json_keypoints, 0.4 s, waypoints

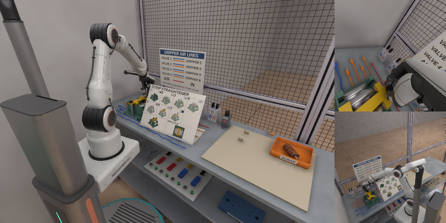R 679 162 140, -1 0 -100, 97 23 -1, 15, tips 14 48 176, 33 79 177, 7 90 178, -14 60 80, -31 59 72. Base. Camera -408 -561 640, 80 39 -45, 43 -90 -2
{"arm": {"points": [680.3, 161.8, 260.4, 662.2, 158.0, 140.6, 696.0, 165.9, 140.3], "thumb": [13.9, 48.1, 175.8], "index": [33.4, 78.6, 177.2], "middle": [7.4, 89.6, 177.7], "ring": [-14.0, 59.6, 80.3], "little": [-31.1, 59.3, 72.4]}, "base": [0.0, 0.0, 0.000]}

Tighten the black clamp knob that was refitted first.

{"arm": {"points": [684.1, 161.8, 260.4, 672.6, 161.9, 140.6, 692.6, 161.0, 140.3], "thumb": [31.7, 95.2, 153.6], "index": [29.0, 58.6, 168.3], "middle": [7.4, 64.5, 165.7], "ring": [-15.1, 61.4, 79.4], "little": [-30.3, 58.7, 72.8]}, "base": [0.0, -0.1, 0.000]}
